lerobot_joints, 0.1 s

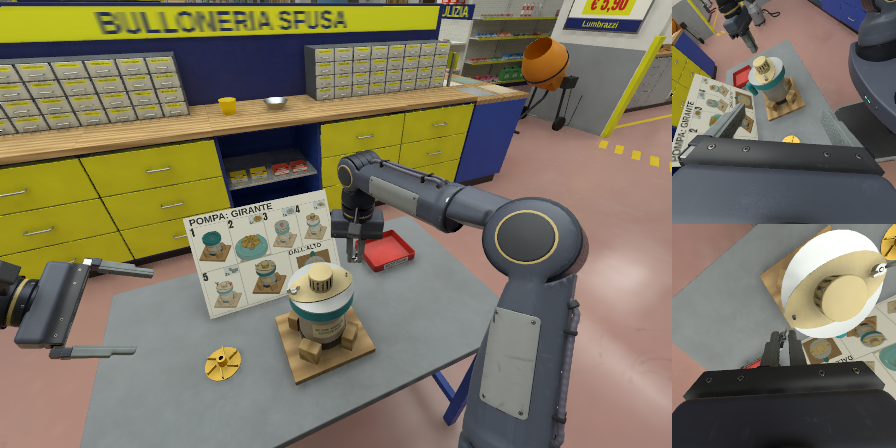R joints 6 35 27 71 -34 84 40, 542 -196 260, 0 1 -100, 30 95 1, 12. L joints 23 10 4 94 38 86 42, 423 211 349, 8 -86 -51, -90 15 -40, 110. Torso joints 460. Camera 57 -22 739, 78 -21 -60, -26 -97 0
{"right_j1.pos": 6.5, "right_j2.pos": 35.0, "right_j3.pos": 26.8, "right_j4.pos": 71.1, "right_j5.pos": -34.0, "right_j6.pos": 84.3, "right_j7.pos": 39.7, "right_grip.pos": 11, "left_j1.pos": 22.8, "left_j2.pos": 10.2, "left_j3.pos": 4.4, "left_j4.pos": 93.6, "left_j5.pos": 38.0, "left_j6.pos": 86.1, "left_j7.pos": 42.3, "left_grip.pos": 100, "t1.pos": 459.9}

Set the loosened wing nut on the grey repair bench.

{"right_j1.pos": 8.5, "right_j2.pos": 37.0, "right_j3.pos": 23.9, "right_j4.pos": 63.5, "right_j5.pos": -33.5, "right_j6.pos": 86.8, "right_j7.pos": 40.6, "right_grip.pos": 0, "left_j1.pos": 22.8, "left_j2.pos": 10.2, "left_j3.pos": 4.4, "left_j4.pos": 93.5, "left_j5.pos": 38.0, "left_j6.pos": 86.1, "left_j7.pos": 42.4, "left_grip.pos": 100, "t1.pos": 459.9}
